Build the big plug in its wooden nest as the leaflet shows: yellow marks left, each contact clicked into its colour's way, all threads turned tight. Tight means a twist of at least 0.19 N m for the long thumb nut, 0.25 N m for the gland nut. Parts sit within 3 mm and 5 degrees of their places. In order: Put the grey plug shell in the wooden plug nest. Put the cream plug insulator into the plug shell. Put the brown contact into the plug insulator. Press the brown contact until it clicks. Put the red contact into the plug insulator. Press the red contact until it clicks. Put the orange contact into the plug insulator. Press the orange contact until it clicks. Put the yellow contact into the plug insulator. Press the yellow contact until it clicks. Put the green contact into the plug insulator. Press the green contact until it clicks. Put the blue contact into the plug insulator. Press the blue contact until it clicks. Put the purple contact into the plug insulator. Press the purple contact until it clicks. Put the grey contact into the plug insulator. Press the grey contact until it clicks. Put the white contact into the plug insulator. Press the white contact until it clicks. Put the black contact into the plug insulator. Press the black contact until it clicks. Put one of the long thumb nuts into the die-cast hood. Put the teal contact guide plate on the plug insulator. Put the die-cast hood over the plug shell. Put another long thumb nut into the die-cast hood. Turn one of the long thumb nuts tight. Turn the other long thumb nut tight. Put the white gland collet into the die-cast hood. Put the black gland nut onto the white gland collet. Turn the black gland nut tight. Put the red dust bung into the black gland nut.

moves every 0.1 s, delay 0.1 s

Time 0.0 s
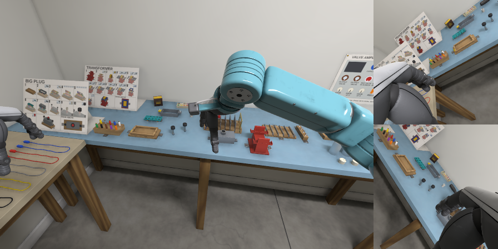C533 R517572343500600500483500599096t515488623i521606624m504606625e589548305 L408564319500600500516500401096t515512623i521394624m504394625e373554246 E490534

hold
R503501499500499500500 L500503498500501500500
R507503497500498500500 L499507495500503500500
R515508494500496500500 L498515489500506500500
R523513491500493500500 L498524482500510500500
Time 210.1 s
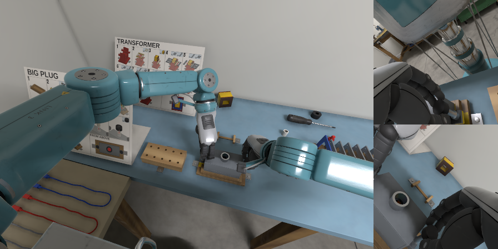C548 R550617316500600500490500600023t516527624i525565626m507565626e617562254 L515617326500600500460500592023t515471624i524433625m507434625e446553317 E515548

R501500500499450500500t500499500e514470496 L500500500500452499500i500501500
R500499501500454501500 L500499499500456499500t501501500i500501500m500498500
R500499501500459501500i500501500m500501500 L499499499500461499500i500500501
R501500501500463501500i499501500 L500500499500464499500i500499500e477484498
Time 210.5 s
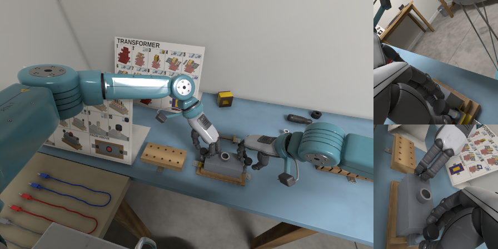C548 R550617315501600500429501570027t516525624i525567626m507568626e621551254 L515617326500600501412499547025t515473624i524433625m507433625e429550317 E515548

R501500502500465500500t499500500m500500499 L500500500500466499500t500501500e486476500
R500499501500467500500i499501500 L500500500499468500500
R499499500500467501500 L500500499499470500500e492492499
R500500500500467501500 L500500499500469500500
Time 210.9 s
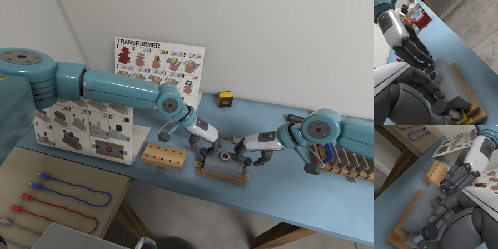C548 R550617316500600500404500527028t515525624i524568626m507568625e616552259 L515617326499600500400499500027t515474624i524432625m507432625e425543317 E515548

R499500500500467500500 L500500499500468499500
R499500500500465499500 L500500500500467499500
R500501500500459499500e472501526 L500500501500461500500
R500500500500454500500 L501499502500455500500
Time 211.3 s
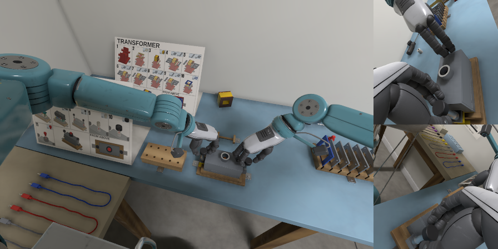C548 R550617316500600500403500476028t515525624i524568626m507568625e607555268 L514617325500600500411500454027t515474624i524432625m507432625e423550316 E515548

R500500500500451500500 L501499501501452500500
R500500500500450500500e458493528 L501499500501452500500
R500500501501450499500 L501500500501452500500
R500499501501453499500 L501500500501455500500e539516499
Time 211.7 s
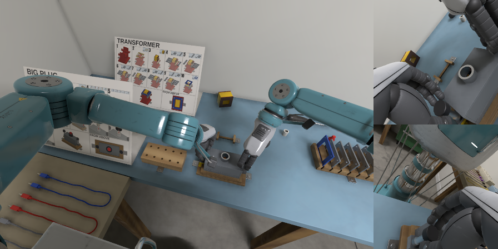C548 R550617316499600500443499418028t515525624i524568626m507568625e590553280 L515617326500600500461500408027t515474624i524432625m507432625e435559315 E515548

R500500500500470499500 L501500499500472500500
L500500500500490501500
L500501500
hold
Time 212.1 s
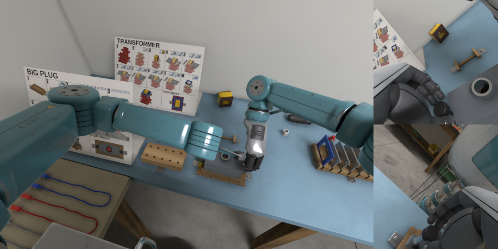C548 R550617316499600499476499403028t515525624i524568626m507568625e584552282 L515617326500600500494500400027t515474624i524432625m507432625e442562315 E515548

L500500500500500500500
L500500500
Rt500505500i500494500m500496500 Lt500496501i500504501m500505500
hold
Ri500494499m500496500 L500500500500501500500t500496500i500505500m500505500
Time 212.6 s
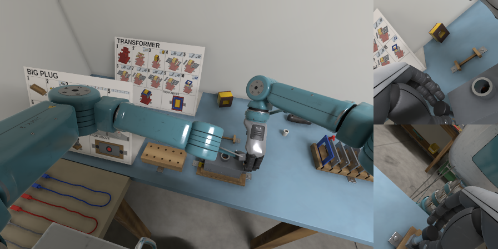C548 R550617316500600500475500403022t515528624i524564626m507565625e584552282 L515617325500600501494501400022t515472625i524435626m507435626e442562315 E515548

R500500500500501500500t500499500i500494499m500496500 Lt500500499i500507500m500506500
Ri500499500m500498500 L500500500500501500500i500507500m500501500
R500500500500501500500t501507498i499497499m500498499 L500500500500501500500t500494499i499502499m500502499
R500500500500512500500t501515496i499495498m499496498 L500501500500512500500t501486497i498504498m499504498
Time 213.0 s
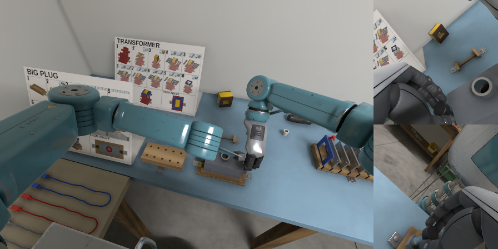C548 R550617316500600500474500403020t515528624i524562626m507564625e585552282 L515617326500600501493501400020t515473624i525439626m507437626e441562315 E515548

R500500500500531500500t502519495i498491497m499492497e523500490 L500501500500530500500t502480494i498507496m499508496
R500500500500545500500t502517495 L499500500500543500500t501482495
R500500500500550500500i498490497m500492497 L499500500500547500500t501481494i499509497e463480500
R500500500500550501500 L500500501500548500500m500508497
